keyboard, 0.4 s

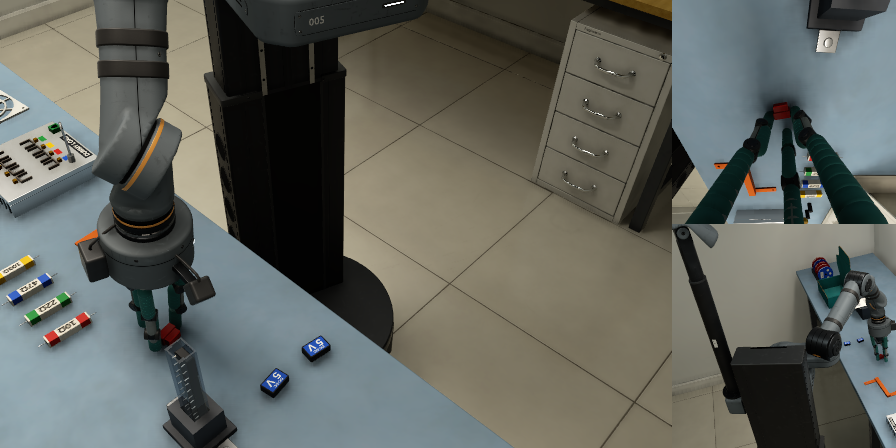R -229 688 550, -12 99 7, 1 7 -100, 29. Base. Camera 705, 0 68 73, 100 0 0

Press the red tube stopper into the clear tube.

> d3 r19 s2 k1 q5 j9 x28
